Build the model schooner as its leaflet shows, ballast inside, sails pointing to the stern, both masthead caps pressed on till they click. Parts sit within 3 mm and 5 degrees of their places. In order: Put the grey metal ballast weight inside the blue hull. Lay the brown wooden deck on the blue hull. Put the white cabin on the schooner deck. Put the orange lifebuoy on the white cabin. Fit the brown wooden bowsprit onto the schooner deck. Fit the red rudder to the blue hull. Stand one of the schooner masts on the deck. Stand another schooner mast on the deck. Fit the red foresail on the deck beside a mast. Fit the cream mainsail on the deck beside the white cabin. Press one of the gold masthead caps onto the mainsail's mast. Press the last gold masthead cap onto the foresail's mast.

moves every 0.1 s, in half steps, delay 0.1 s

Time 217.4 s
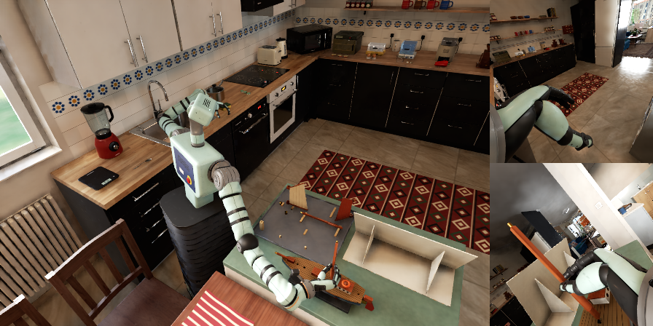C536 R566747412552499586585494448003t513530606i518546605m504545605e486753448 L447719689533582453418500443062t513498605i520423606m505423606e352711666

R500498500504496499500
R500500500
R500500500500498500500
hold
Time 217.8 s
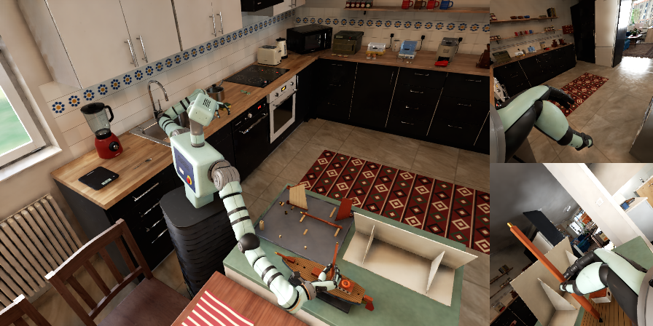C536 R566747412549497587587495451003t513530606i518546605m504545605e487752447 L447719689533582453418500443062t513498605i520423606m505423606e352711666

hold
R498498499
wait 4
R500502500
R500506500
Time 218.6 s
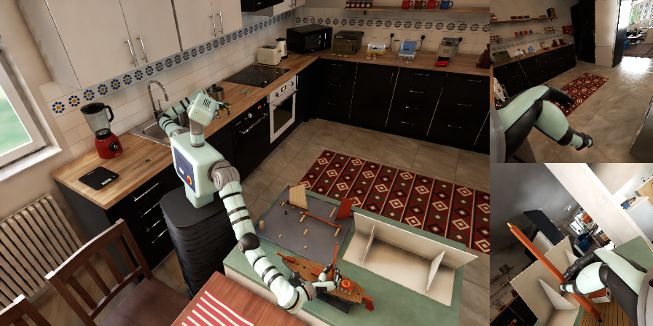C536 R566747412549497587587495451003t513530606i518546605m504545605e487752447 L447719689533582453418500443062t513498605i520423606m505423606e352711666

R498504499
R497504501
hold
hold
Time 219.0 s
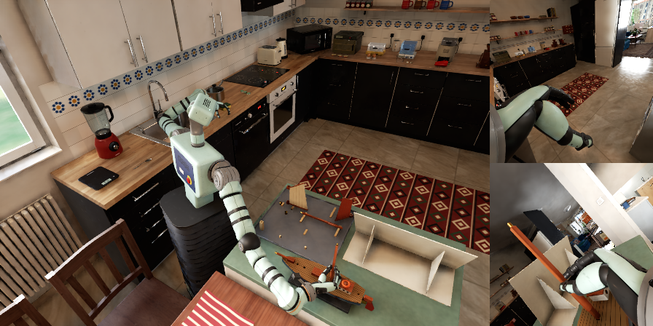C536 R566749412549497587587495451003t513530606i518546605m504545605e487752447 L447719689533582453418500443062t513498605i520423606m505423606e352711666

hold
R500498500
hold
R498498499
R498498499
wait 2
R499500502
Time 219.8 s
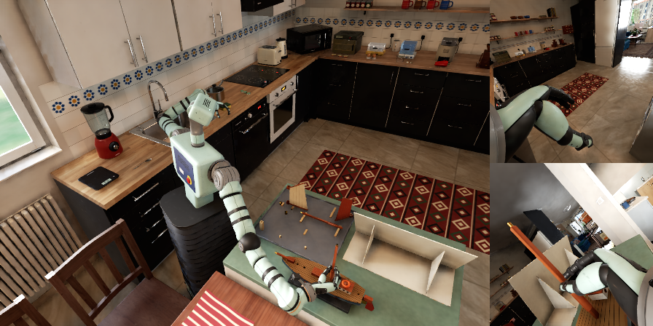C536 R566749412549497587587495451003t513530606i518546605m504545605e487752447 L447719689533582453418500443062t513498605i520423606m505423606e352711666

R499504502
R498506499
R498508499
R500508500
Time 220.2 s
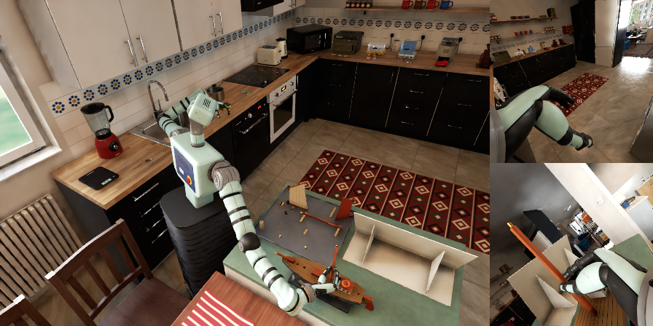C536 R566751412549497587587495451003t513530606i518546605m504545605e487752448 L447719689533582453418500443062t513498605i520423606m505423606e352711666

R500508500
R498506499
R498508499
R498508499
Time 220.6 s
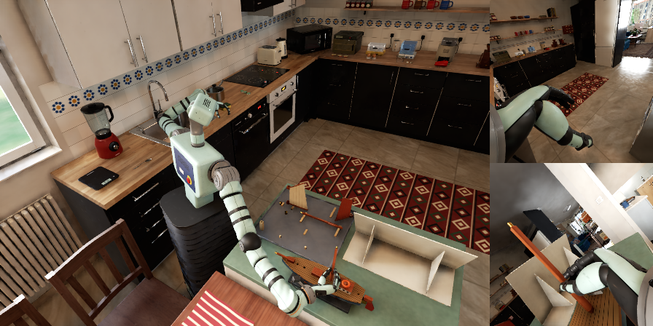C536 R566754412549497587587495451003t513530606i518546605m504545605e488751447 L447719689533582453418500443062t513498605i520423606m505423606e352711666

R500508500
R499506502
hold
hold
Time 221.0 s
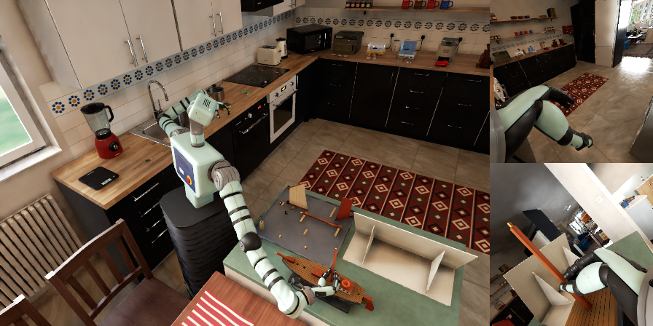C536 R566755412549497587587495451003t513530606i518546605m504545605e488751448 L447719689533582453418500443062t513498605i520423606m505423606e352711666

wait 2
R498498499t498503499i500499500m499500500
R496498501t499501500i500499500m499500500
Rt501500500i500500499m501500500
Rt500499500i500500499m501500500
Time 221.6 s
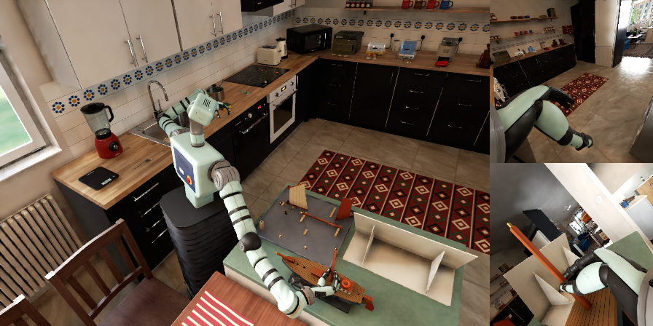C536 R566755412549497587587495451005t512529606i518547606m503547606e488752448 L447719689533582453418500443062t513498605i520423606m505423606e352711666

Rt500499500i500502500m500501500
Rt500498499i499503500m499502499
R497496495t500496499i499505500m500504499
R493496489t500494499i501506500m501507500
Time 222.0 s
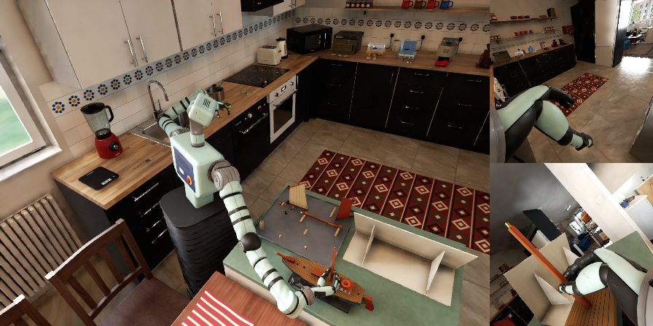C536 R565756412549497587587495451008t513527606i518549605m503548606e488752448 L447719689533582453418500443062t513498605i520423606m505423606e352711666

R486498478t500496499
R479496470t500499499i502503500m501504500
R467490472495494503500
R456480481485490506500t500501500
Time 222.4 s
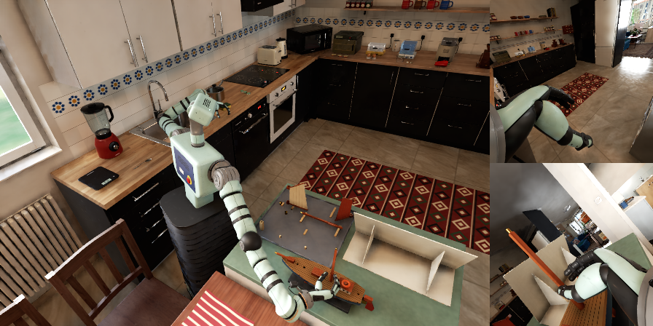C536 R562755407548497587587495452019t513523604i519554605m505554605e489742442 L447719689533582453418500443062t513498605i520423606m505423606e352711666

R454472510478484507500m501500500
R457466540474478508500
R467462567468476508500e455554521
R479462588462474506500
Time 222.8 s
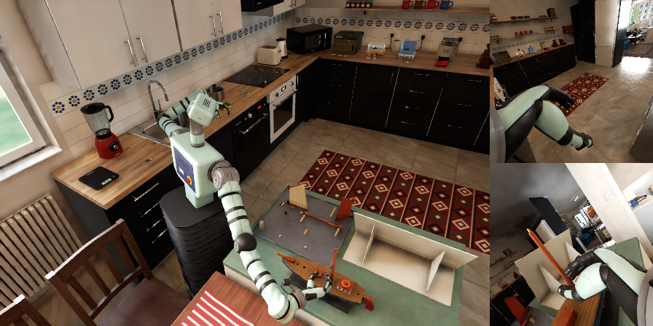C536 R552750411536516592593493464018t513524604i520555605m506555605e479750443 L446719689533582453418500443062t513498605i520423606m505423606e352711666

R490466598461472504500
R499468603461470502500
R506470601462468500500
R508474600462468500500e505504504
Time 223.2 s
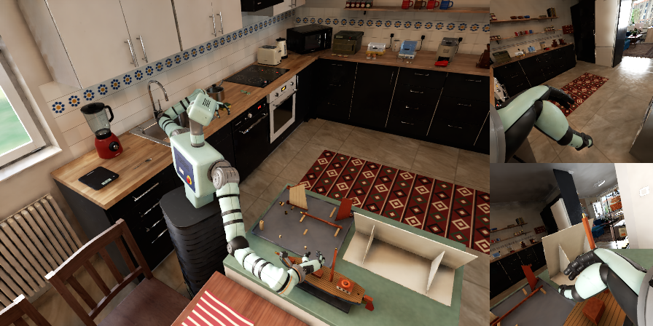C536 R550745430520541589598489484018t513524604i520555605m506555605e474755446 L446719689533582453418500443062t513498605i520423606m505423606e352711666

R513476597463470498500e516502503
R518478597463470498500e523494500
R527482596463468498500e534486499
R533484596463468498500e547480499
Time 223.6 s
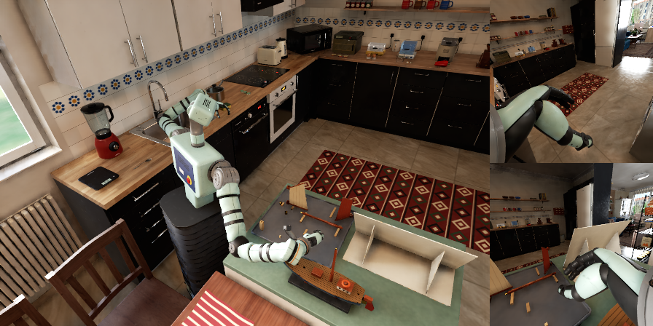C536 R552741451501566575599488509018t513524604i520555605m506555605e477755447 L446719689533582453418500443062t513498605i520423606m505423606e352711666

R540490594465466497500e556478502
R546496594465466497500e565476507
R551504591466466495500e573476516
R555512588468466493500e578480526
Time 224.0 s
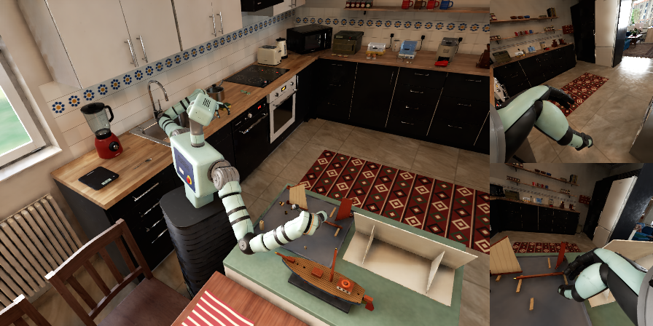C536 R562741473484586549591494540018t513524604i520555605m506555605e493749448 L447719689533582453418500443062t513498605i520423606m505423606e352711666

R557524587469464492500e576490538
R555536586471464486500e571502552
R548548582474464483500e557522564
R540562575475464479500e543540572
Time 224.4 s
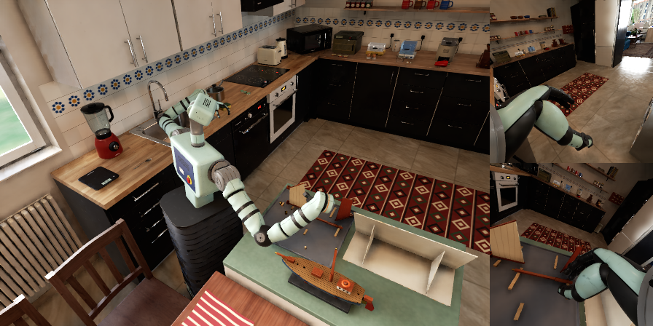C536 R572747488480595525579500561018t513524604i520555605m506555605e505748455 L447719689533582453418500443062t513498605i520423606m505423606e352711666

R530568567479468476500e524552574
R522570558483472475500e507554572
R516566548488478479500e497550564
R509560535491482484500e492542554
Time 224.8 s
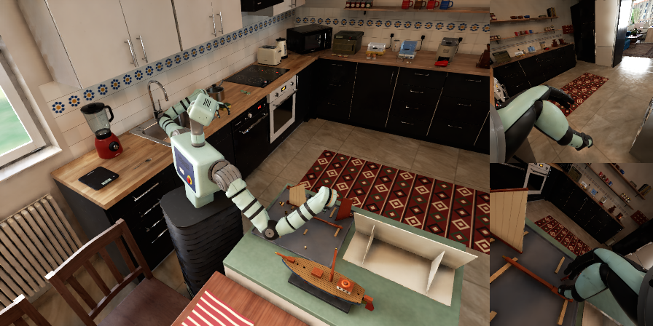C536 R581764504494600505560500580018t513524604i520555605m506555605e510760473 L447719689533582453418500443062t513498605i520423606m505423606e352711666

R504552520493488489500e489532539
R501540509e487522525
R499528502e490516516
R498516499
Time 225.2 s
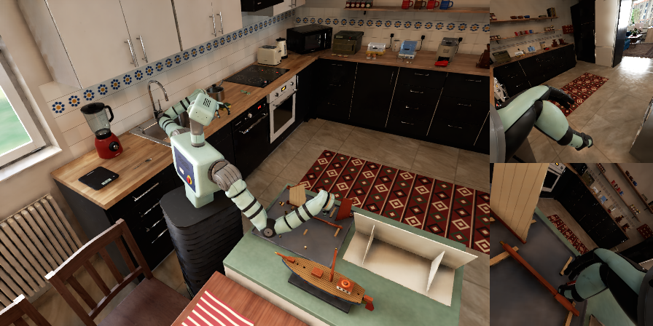C536 R582775508500600501555500584018t513524604i520555605m506555605e508765479 L447719689533582453418500443062t513498605i520423606m505423606e352711666

R498508499
hold
hold
hold
